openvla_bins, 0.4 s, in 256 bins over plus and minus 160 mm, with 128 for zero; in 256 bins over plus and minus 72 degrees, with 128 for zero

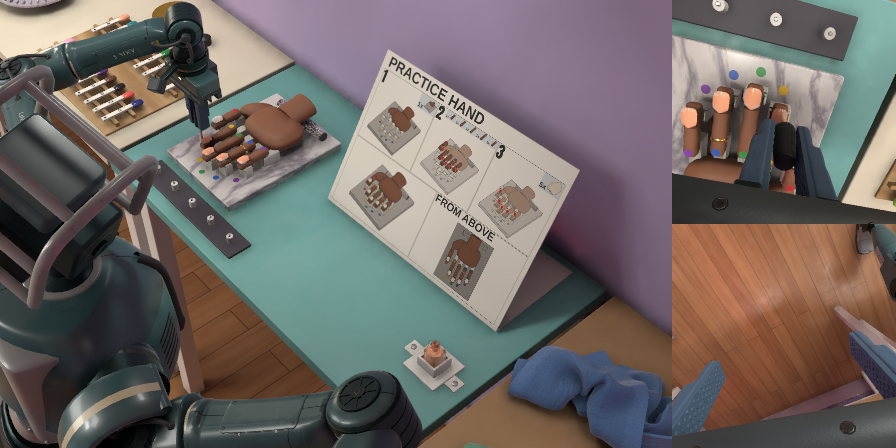R -77 549 998, 3 70 72, -41 -64 65, 110. L -254 -195 1817, 2 69 72, -64 -55 54, 18. Base. Camera 2045, -3 -70 -72

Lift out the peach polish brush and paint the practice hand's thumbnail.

128 128 128 128 128 128 255 129 124 123 128 128 128 18 128 128 128
